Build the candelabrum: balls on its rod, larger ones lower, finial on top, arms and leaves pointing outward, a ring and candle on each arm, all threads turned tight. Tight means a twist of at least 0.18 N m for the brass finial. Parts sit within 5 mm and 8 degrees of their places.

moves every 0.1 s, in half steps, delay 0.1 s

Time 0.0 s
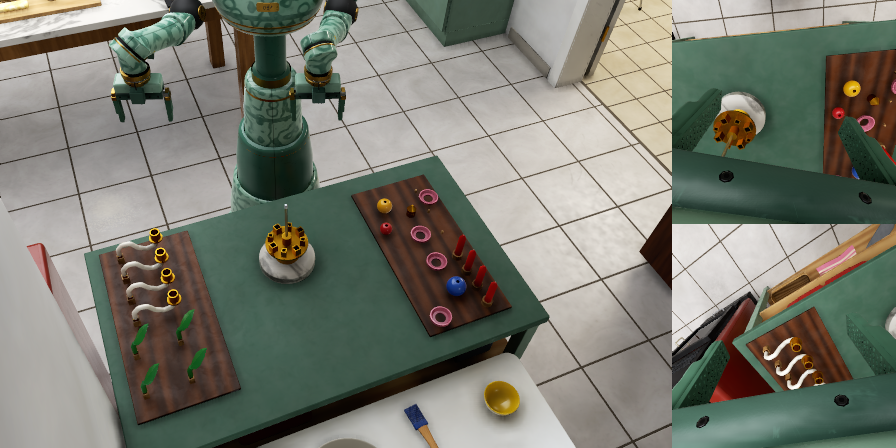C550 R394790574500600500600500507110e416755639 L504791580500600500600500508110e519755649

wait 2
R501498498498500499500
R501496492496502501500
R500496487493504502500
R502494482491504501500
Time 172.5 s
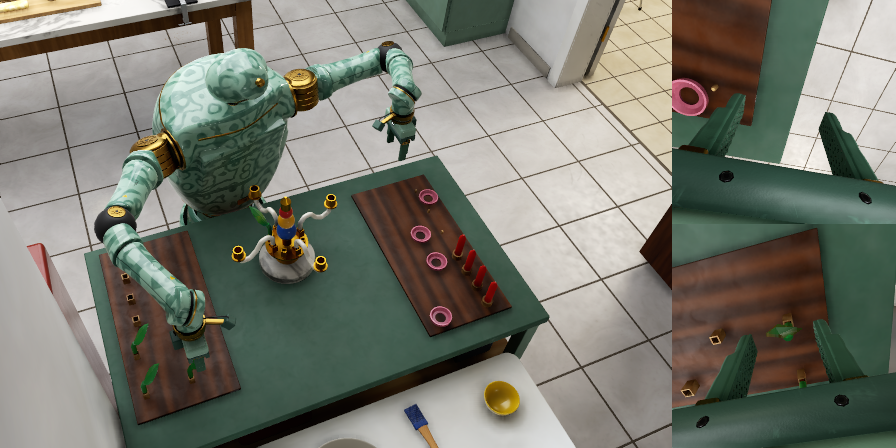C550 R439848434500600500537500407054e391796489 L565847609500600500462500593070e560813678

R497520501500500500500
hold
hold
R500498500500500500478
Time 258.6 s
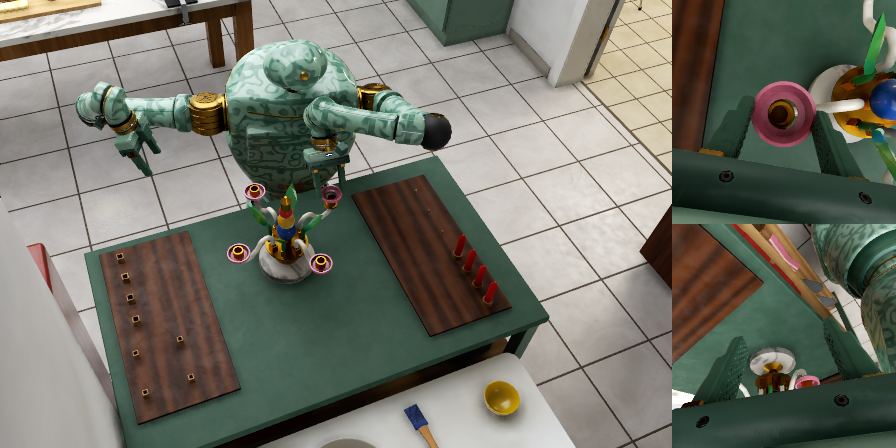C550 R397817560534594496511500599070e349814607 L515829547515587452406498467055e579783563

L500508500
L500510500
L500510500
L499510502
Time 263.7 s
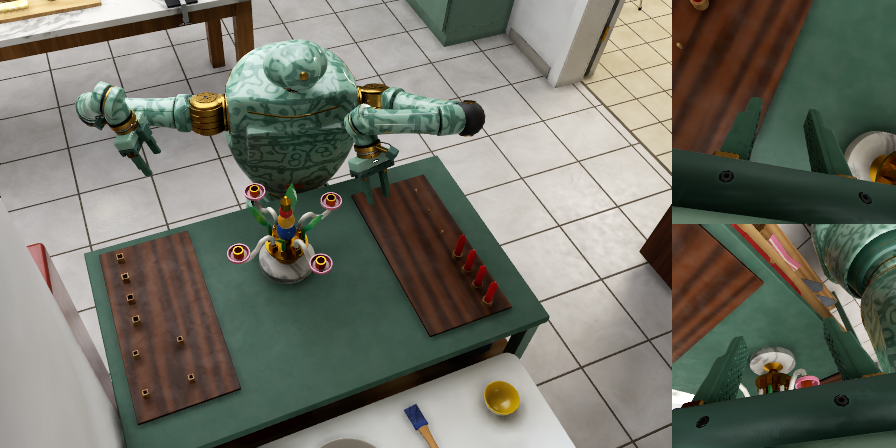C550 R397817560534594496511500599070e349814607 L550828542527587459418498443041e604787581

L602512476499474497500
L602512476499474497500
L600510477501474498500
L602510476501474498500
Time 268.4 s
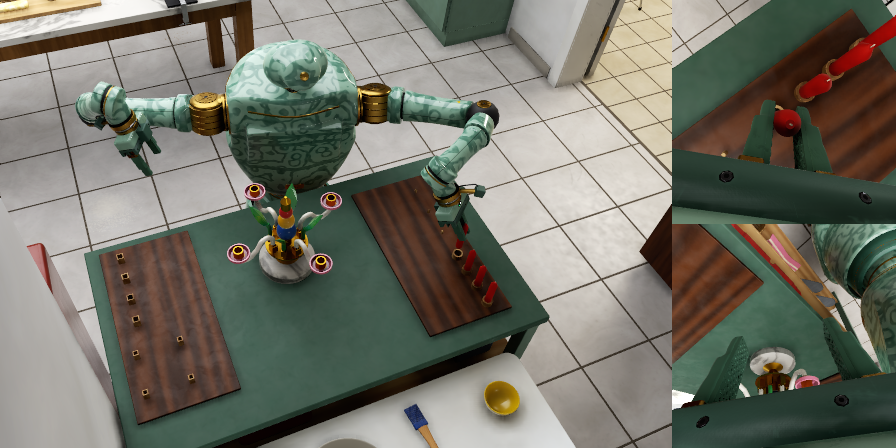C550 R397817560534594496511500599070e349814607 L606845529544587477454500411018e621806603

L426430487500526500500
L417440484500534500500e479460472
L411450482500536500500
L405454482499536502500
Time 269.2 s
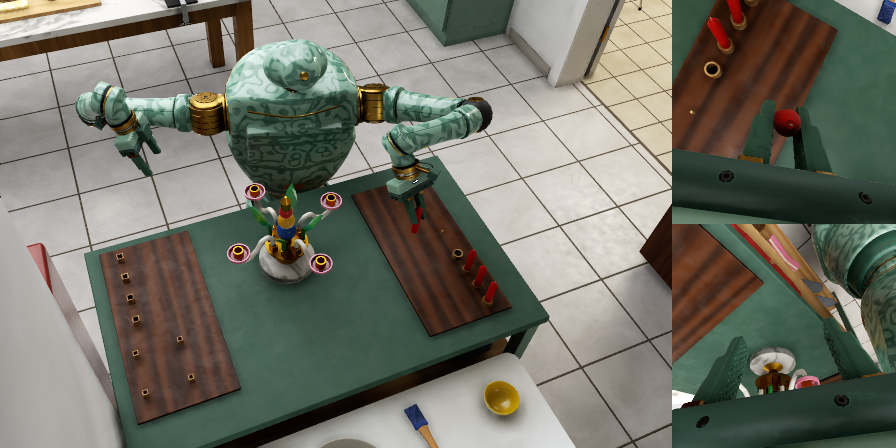C550 R397817560534594496511500599070e349814607 L569822522529587459418500443018e610791589

L399470482499536502500
L399472480499536502500
L399472482499538502500
L399474482499538502500
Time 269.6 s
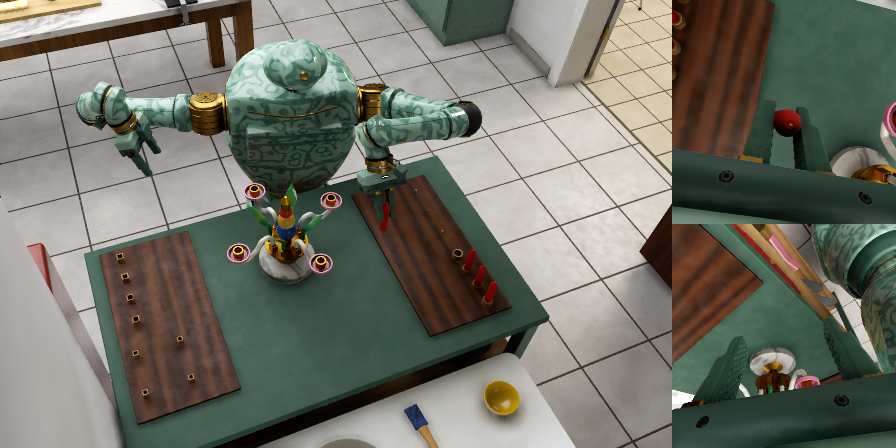C550 R397817560534594496511500599070e349814607 L549817518518587454407500464018e601786579

L400476483499536502500
L399476482499536502500
L398476484499538502500
L398478484499538502500
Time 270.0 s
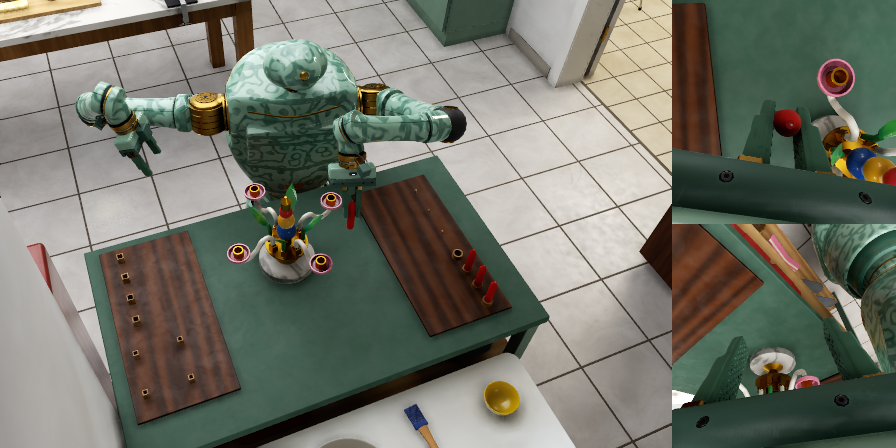C550 R397817560534594496511500599070e349814607 L524811514503587451400500495018e589783570

L398480484499536502500
L397482482499536502500
L397484482497536501500
L398486484497536501500
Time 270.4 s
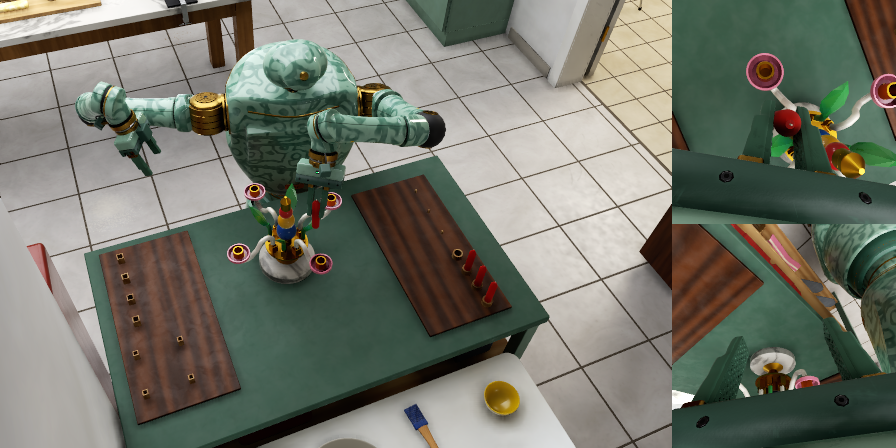C550 R397817560534594496511500599070e349814607 L502807511489587453403500522018e574781563

L398488484497536501500
L395492486499538502500
L395498486499538502500
L396508484497534501500
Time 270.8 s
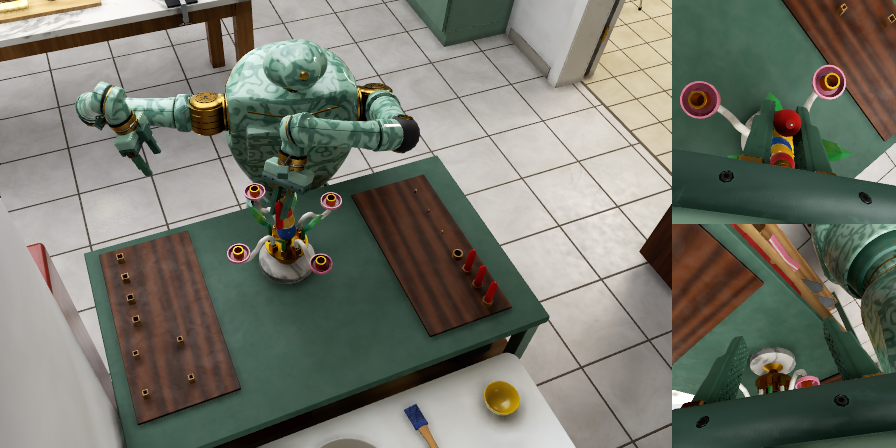C550 R397817560534594496511500599070e349814607 L479805508476587458413500549018e558781558

L404528484497528501500
L416544486499522502500
L449550490499512502500
L478544495
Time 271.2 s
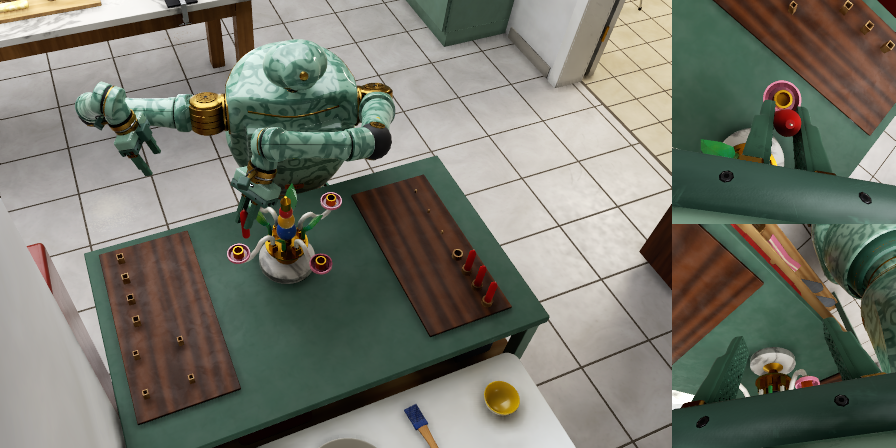C550 R397817560534594496511500599070e349814607 L459812505469588463424500565018e540785555

L496526499
L500508500
hold
hold
hold
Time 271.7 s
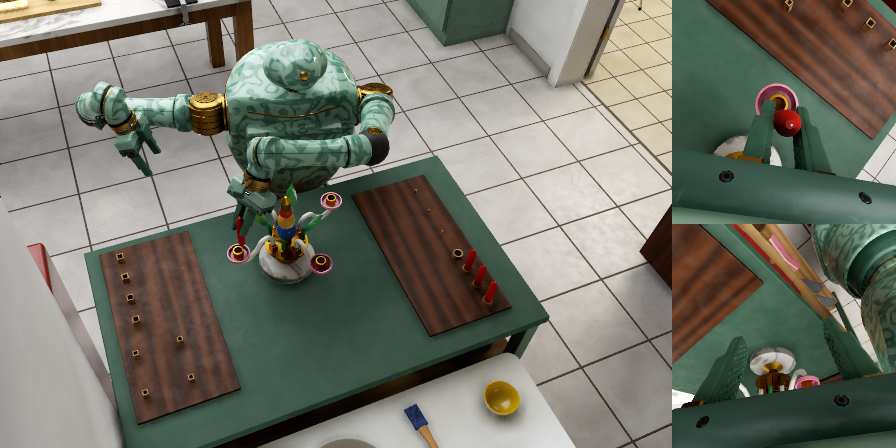C550 R397817560534594496511500599070e349814607 L458817504468587463424500565018e539789554

L499500497
L496502492
L494502492
L494502492501500498500
L494502494
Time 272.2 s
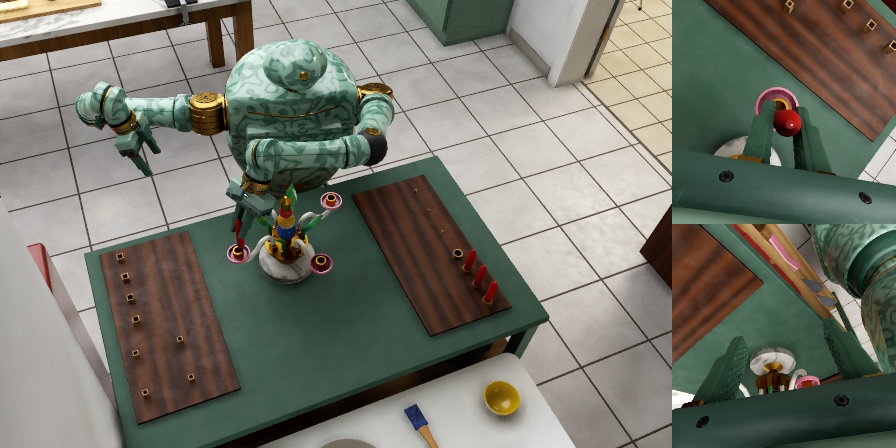C550 R397817560534594496511500599070e349814607 L457817503468587463424500565018e538789554

L494502494
L496502492
L496502492
L497506497501500498500
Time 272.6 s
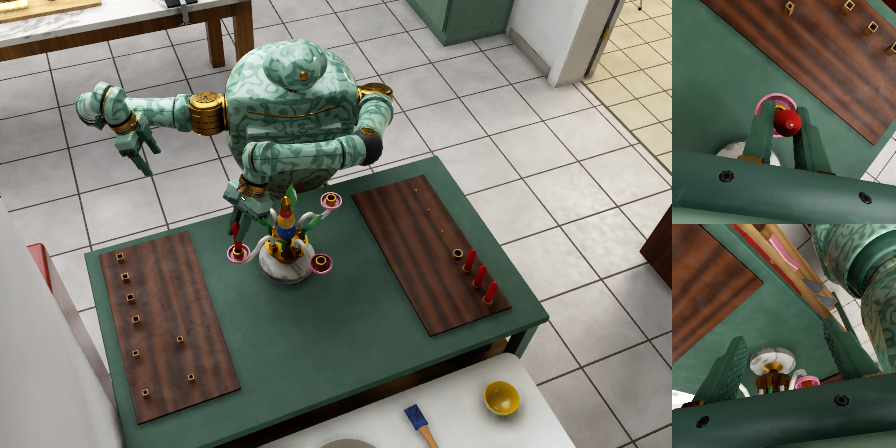C550 R397817560534594496511500599070e349814607 L456818501469588463424500565018e535790554

L500508500
L499510502
L502510501
L502510501
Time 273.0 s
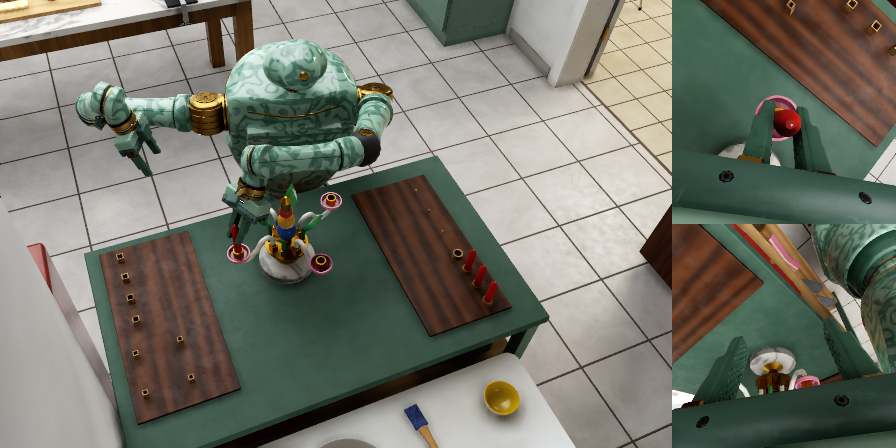C550 R397817560534594496511500599070e349814607 L455820501470588464424501565018e534790554

L501508503
L499510502
L499510502
L501510503
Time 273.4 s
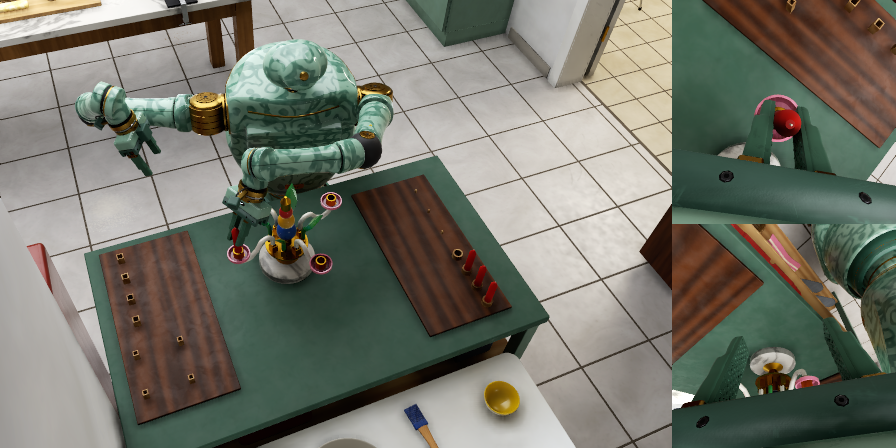C550 R397817560534594496511500599070e349814607 L455822501470588464424501565018e535792553

L502510501
L500510500
L499508502
hold
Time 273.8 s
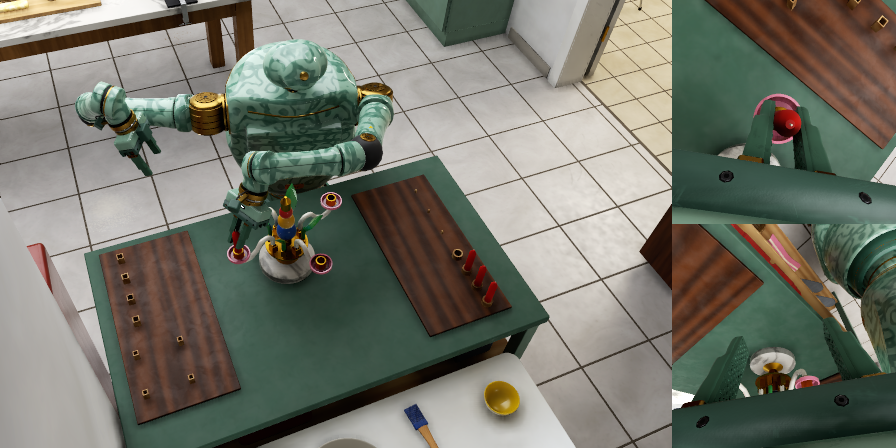C550 R397817560534594496511500599070e349814607 L455825501469588464424500565018e535793553

hold
hold
L502500501500500500516
hold
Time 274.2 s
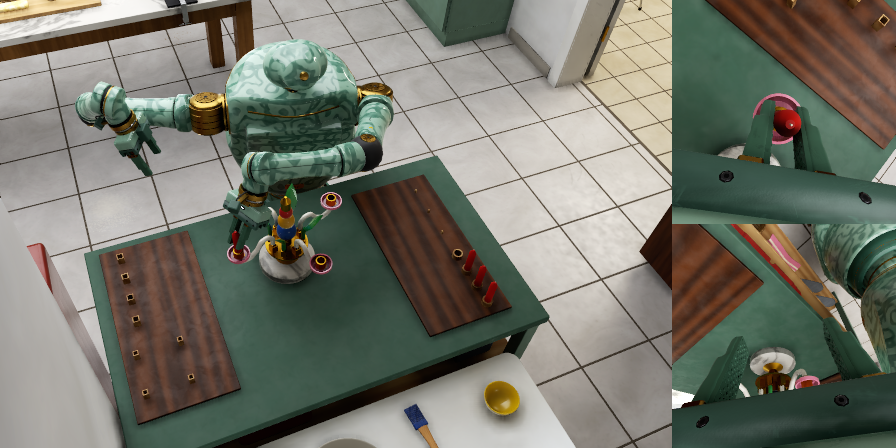C550 R397817560534594496511500599070e349814607 L455825501470588464424501565018e535793552

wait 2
L499498502
hold
L503486505
L508464509
L519440514500500500506
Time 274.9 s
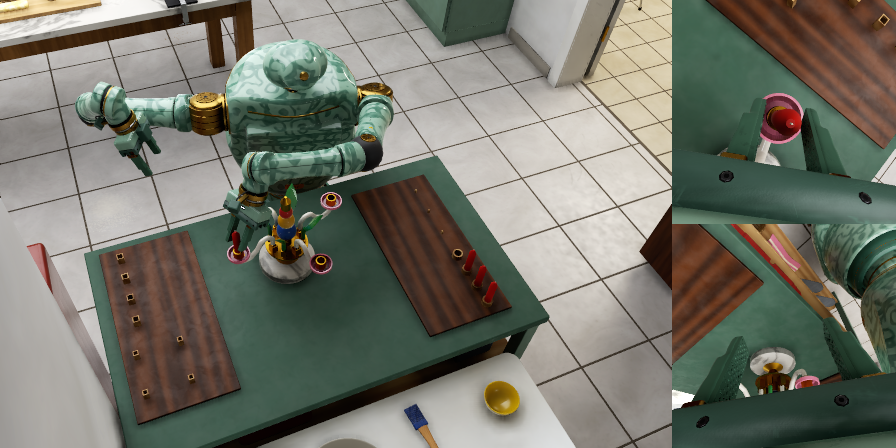C550 R397817560534594496511500599070e349814607 L455825501470588464424501565034e536793553

L538424520500498500500
L561436519500494500500e554472507
L587466515500490500500e581488503
L603494512500488500500
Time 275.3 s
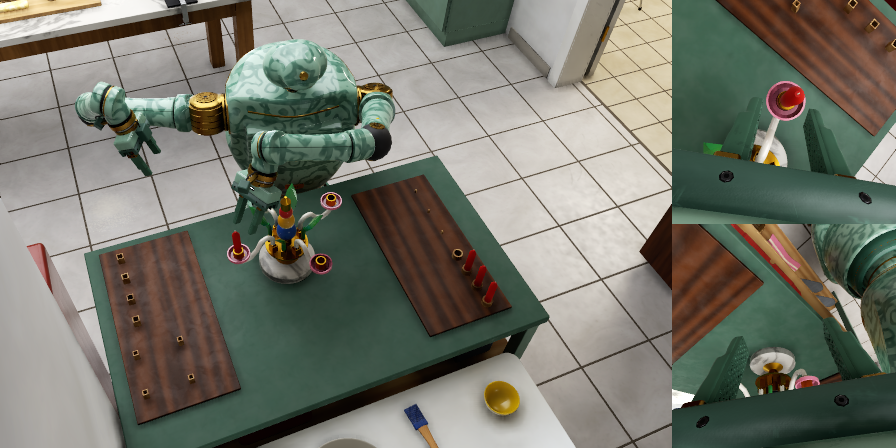C550 R397817561534594496511500599070e349814607 L463811505470588463423501563040e542786555

L608510509500486500500
L608518509500484500500
L608522509502482501500
L609522507503482499500
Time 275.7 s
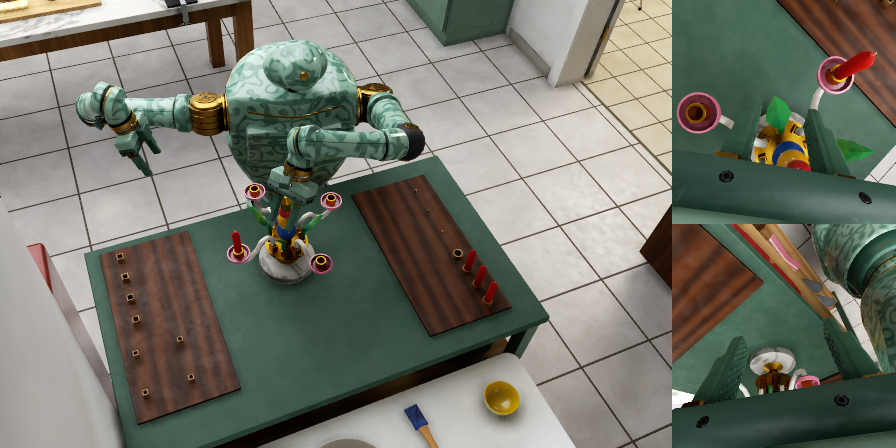C550 R397817560534594496511500599070e349814607 L486812507473587459417501555040e564787556

L609520507501484498500
L608518509500484500500
L610520510502482501500
L609522507503482499500
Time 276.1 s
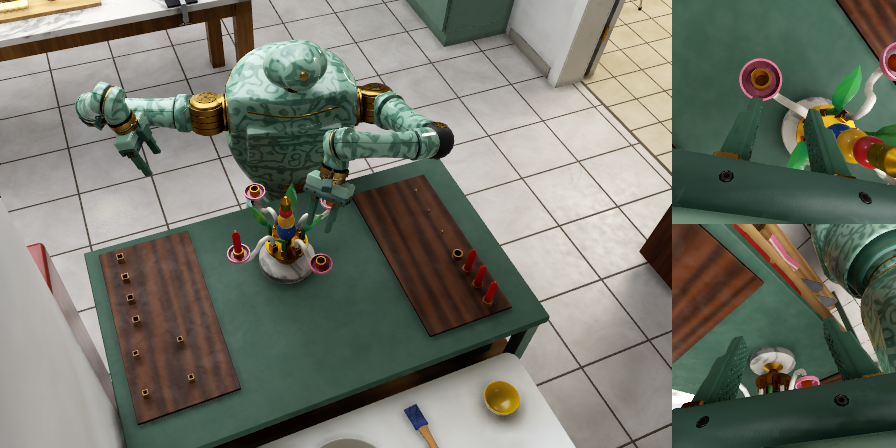C550 R397817560534594496511500599070e349814607 L509816508478587456410500544040e584790563

L607520507501484498500
L608520509500484500500
L608518509500484500500
L608518509501482498500
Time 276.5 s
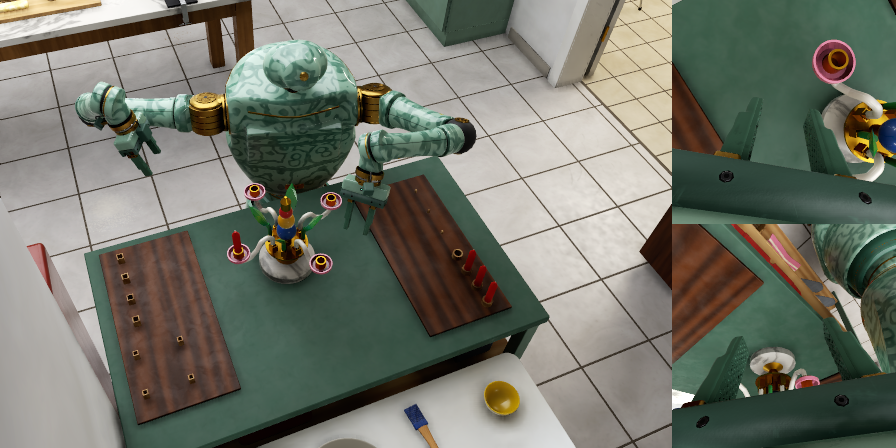C550 R397817560534594496511500599070e349814607 L533820510484587453405500533040e600795573

L606518509501482498500
L606518509500484500500
L606518509500484500500
L608518509500484500500
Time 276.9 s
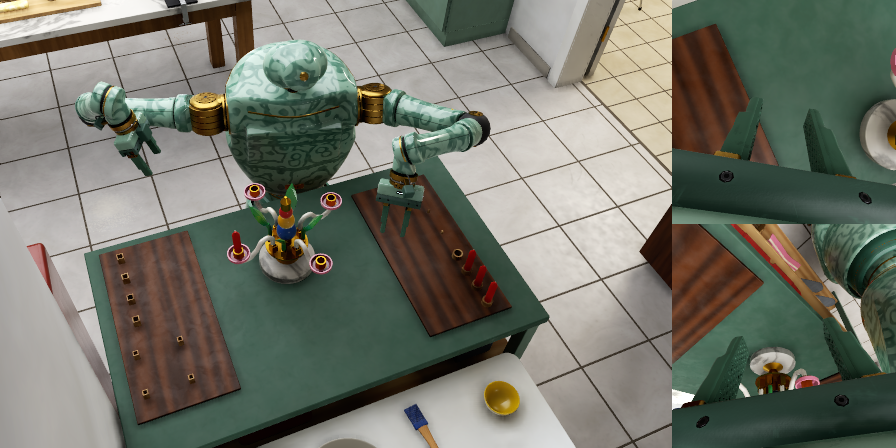C550 R397817560534594496511500599070e349814607 L556824511490587452402500521040e612800586

L606518509500484500500
L606518509501482498500
L606518509501482498500
L606518509500484500500
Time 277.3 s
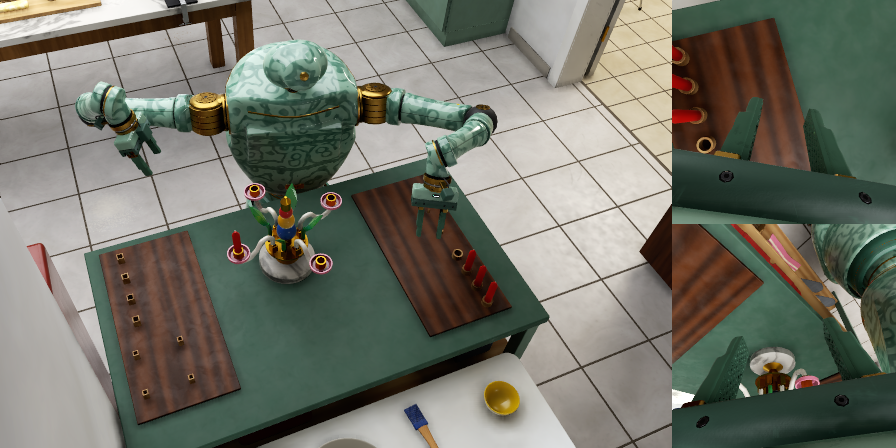C550 R397817560534594496511500599070e349814607 L580828513496587451400500508040e619805599

L606520509498484499500
L598530508498484499500
L587548509500488500500
L563558507501492498500
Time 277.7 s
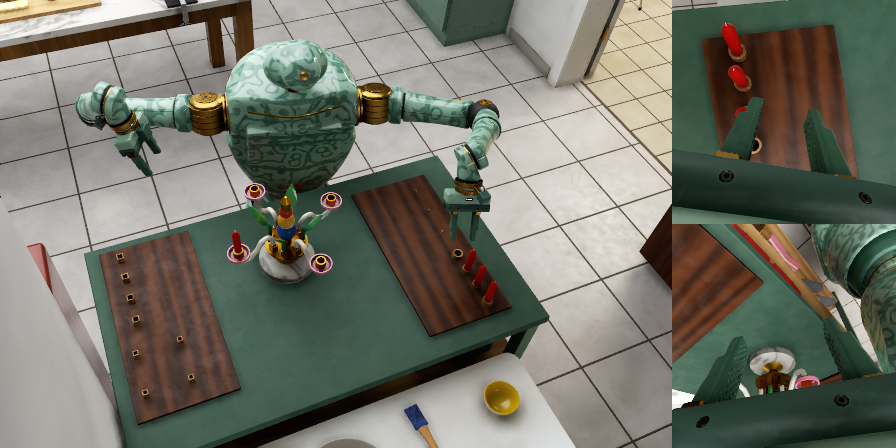C550 R397817560534594496511500599070e349814607 L603834515501587450400499496040e622809608

L532554504
L510534501
L502514501
hold
